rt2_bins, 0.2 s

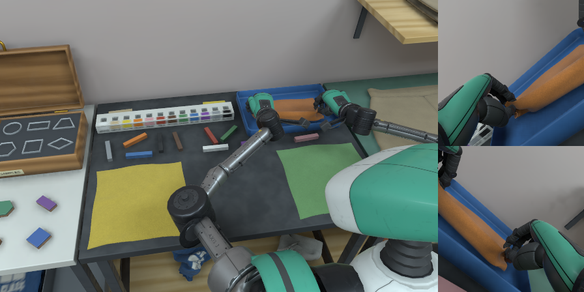R 750 -164 841, 54 -1 -84, 84 10 53, 0, tips 17 48 121, 25 58 125, 5 56 124, -12 52 122, -27 55 109. L 775 37 840, 53 -1 -85, -84 15 -53, 0, tips 13 -45 121, 21 -56 126, 4 -54 125, -13 -47 122, -28 -49 110. Base. Camera -73 355 1593, 68 -14 -72, -20 -98 1

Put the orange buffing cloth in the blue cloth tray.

0 125 128 124 128 128 128 255 128 128 128 128 128 128 128 128 128 128 128 128 128 128 128 126 128 125 128 128 128 255 128 128 128 128 128 128 128 128 128 128 128 128 128 128 128 128 128 128
